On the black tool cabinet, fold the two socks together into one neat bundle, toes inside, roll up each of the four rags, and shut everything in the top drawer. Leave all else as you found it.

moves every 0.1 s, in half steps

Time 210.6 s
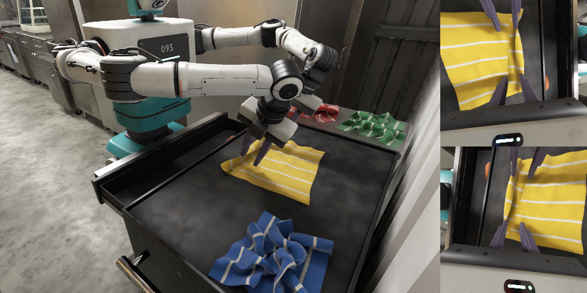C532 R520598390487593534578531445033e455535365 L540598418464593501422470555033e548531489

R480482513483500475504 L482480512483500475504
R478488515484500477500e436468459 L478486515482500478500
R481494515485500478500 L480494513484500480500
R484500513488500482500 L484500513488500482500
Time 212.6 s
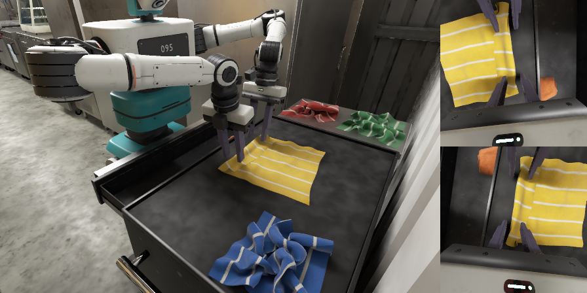C532 R509603397514598516581497442037e433529352 L530604425490598482419503558037e551524510

R500522500 L500520500
R500516500 L500516500
hold
R500502500
R500502500
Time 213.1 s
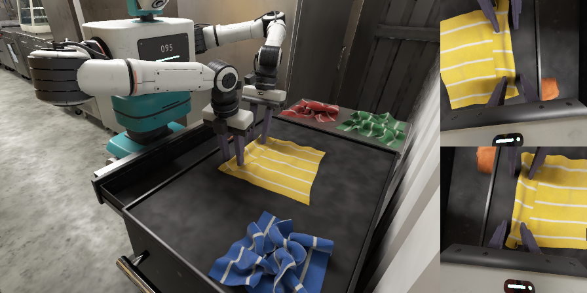C532 R509606397514598516581497442037e434530351 L530606425490598482419503558037e552526510

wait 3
L500504500
hold
R500502500500500500490 L500504500501500502493
R503502497 L502504499
R506502495500500500482 L505504496500500500484
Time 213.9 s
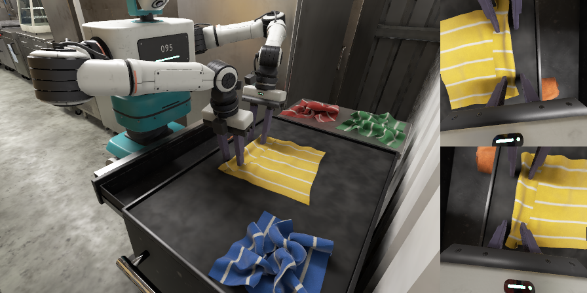C532 R509606397515598515581497442034e434530351 L530606425490598482419503558037e552526510

R509502495 L508504494
R507502497500500500491 L506504495501500502491
R508502494 L509504495
R509502492500500500489 L511504494500500500494
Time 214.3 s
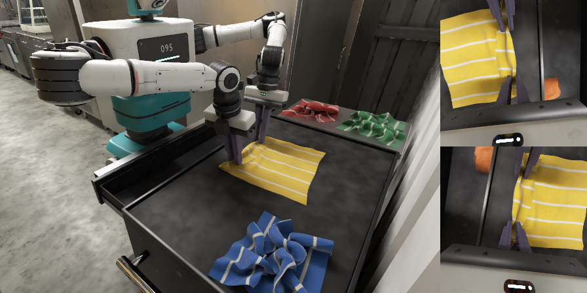C532 R511606396515598515581497442011e434531352 L531606424490598482419502558012e552526509

R511504494 L509504492500500500494
R509504495 L509504492
R506504495 L509504495
hold
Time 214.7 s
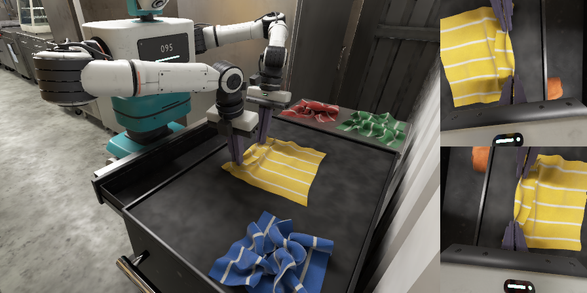C532 R512606395515598515581497442002e435531352 L533606423490598482419503558004e552527508

L502506499
R502502499
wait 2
R497498500 L496500501
R491492502 L490494503
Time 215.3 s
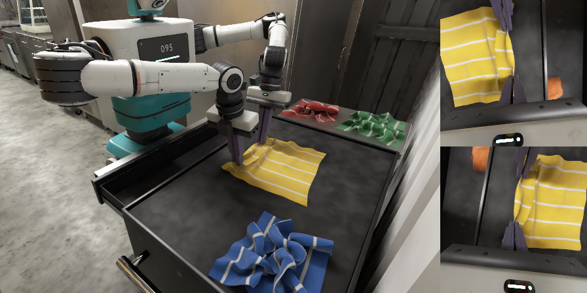C532 R512606395515598515581497442002e435531352 L533606423490598482419503558003e551527508

R484486505 L484486505500500500495
R479484509500500503500 L479480506
R473484511501498504500 L475480510501500502500
R475484510505500506500 L476484512504500505500
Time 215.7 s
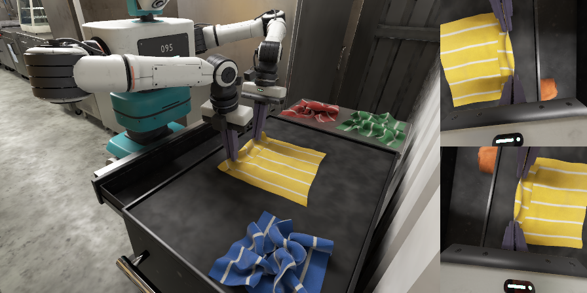C532 R508602396513598515582498442002e432529351 L528602424490598482419502558003e551525509

R488482504509500511500 L487484506509500511500
R502482496511500517500 L502482496513500516500
R517486489515500522500 L516486487515500522500
R525490483516500523500 L522490482516500523500
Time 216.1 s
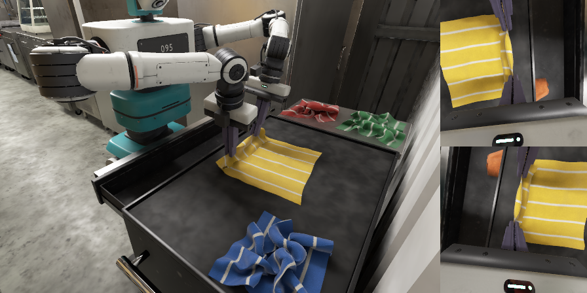C532 R507598396502597524581512442002e436529353 L528599424479597490419488558002e551525505

R526498482516500523500 L526498482516500523500
R526504482515500522500 L526504482516500520500
R525508483515500522500 L525508483516500520500
R523512484513500520500 L522512482513500520500
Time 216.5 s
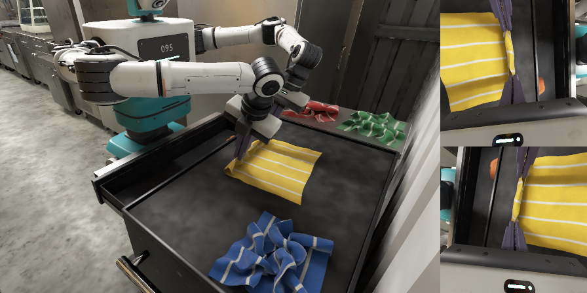C532 R513599392485592536577534446002e449534360 L533599420462592502423467555002e549530493

R522518485514500517500 L520516484512498518500
R517520486510500515500 L518520488511498514500
R514520489507500512500 L515520490509500511500
R509516492503500507500 L511516494506500508500
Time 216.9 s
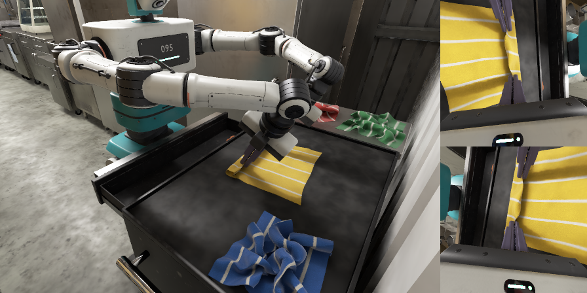C532 R517603389474586544572548450002e460540371 L537603417450586510428453551002e545537481

R505510496 L505510496
hold
R499500498500502500500
hold
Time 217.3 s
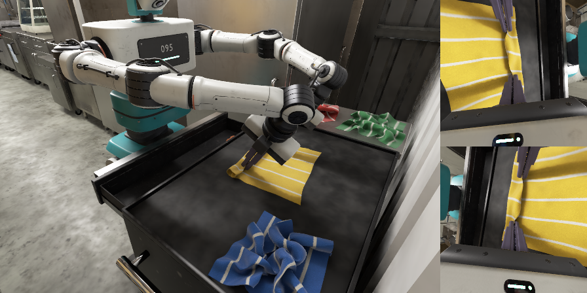C532 R517604389473586544571549449002e462541373 L538604417449586511429451550002e544538479

hold
R503500500500500500510 L502500499500500500510
R506498498499500498513 L505498496499500498513
R509496495 L506496495497500497500
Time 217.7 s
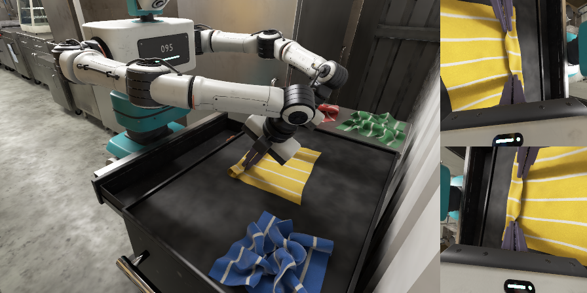C532 R518604389474586544571548449004e462541374 L538604416450586510428452551002e544538478

R509492492497500497517 L509492492497500497519
R508490494495498494500 L511490494498500494500
R508488494494500492500 L508488494495500491500
R509486492494500489500 L508484494491500489500
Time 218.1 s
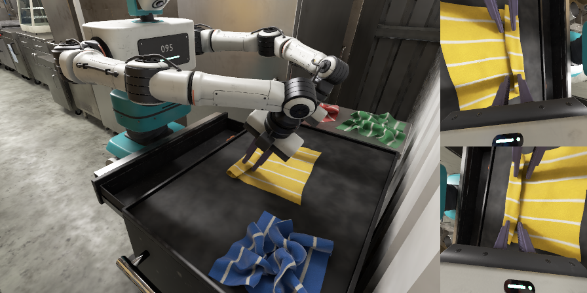C532 R520602387477588541573544448021e462539373 L540602415454588508426457552021e544536479

R509482495492500486506 L509482495490500488506
R505482496489500486500 L505482496490500485500
R499482498487500484506 L498482501489500483506
R491482508487500480500 L491482508486500483500
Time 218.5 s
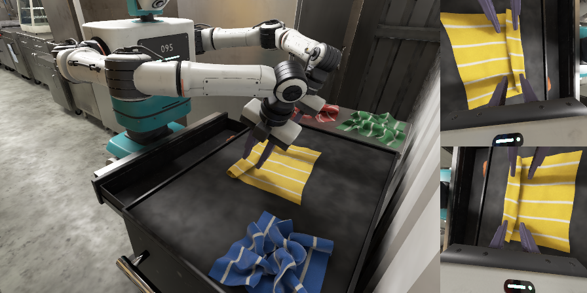C532 R521598386487593534578531445033e455534366 L541598414464593501422470555033e547531486

R484480513485500478504 L486482511484500480504e516466562
R480486513487500480500 L482486512484500480500e511464555
R480494513488500482500e451474470 L480494513485500481500
R481502515488500482500 L481502515488500482500
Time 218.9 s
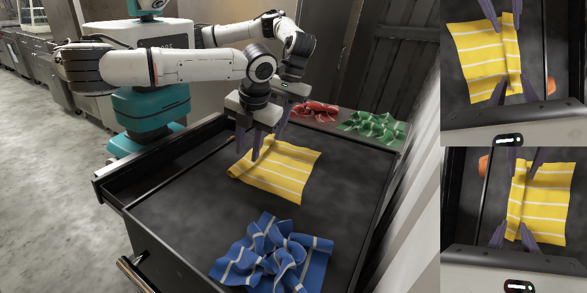C532 R517595389502597523581512443037e442528357 L537595417479597489419489557037e549524499

R481504515489500483503 L483504514489500483503
R483506511492500486500 L485506510490500488500
R489506509494500489500 L488508507494500492500
hold
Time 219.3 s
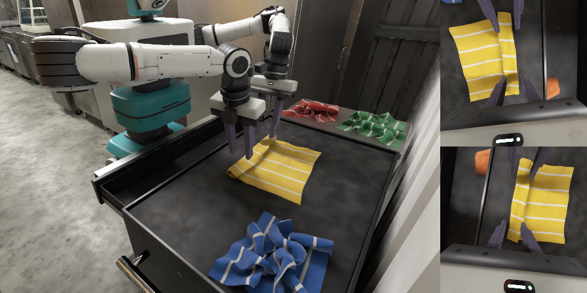C532 R514596392514598516581498442040e435525353 L534596419490598482418502557040e550521505

R498502501 L498500501499502498500
hold
L500500500500500500500
R500500500500500500497 L500502500
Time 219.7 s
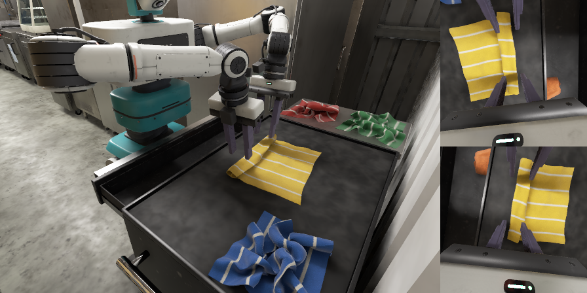C532 R514596392514598516581498442040e435525353 L534596420491598482419503558040e550521506

R500506500500500500497 L498508501
R498514501 L498514501500500500495
R497522503 L498522504
R497528503499500498500 L498526504
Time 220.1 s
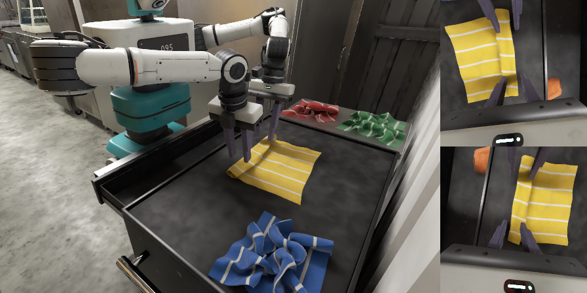C532 R513600392514598516581498442037e435527353 L534600420490598482419503558040e550523506

R497530500 L498528501
R500528500 L500528500499500498500
R500524500 L500524500
R500516500 L500518500
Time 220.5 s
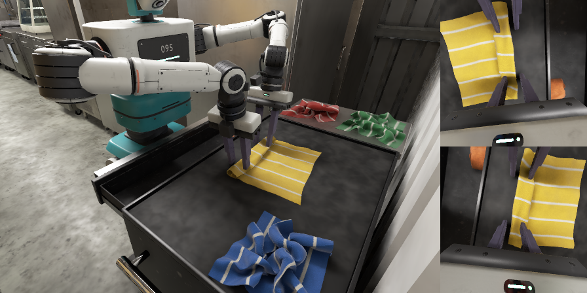C532 R513605392514598515581497442037e435530352 L533605420491598481419504558035e551525506

R500508500 L500510500
R500504500500500500497
hold
hold
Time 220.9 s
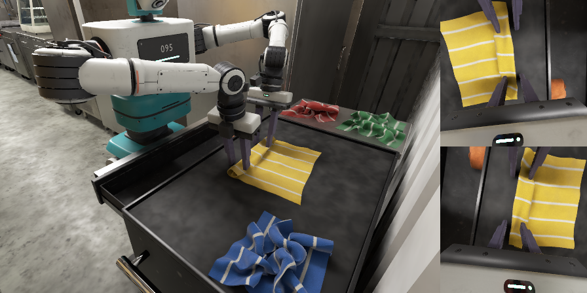C532 R513606392515598515581497442035e435530352 L533606420492598481419504558035e551525506

R500504500500498500497
hold
R500504500501500502500
hold
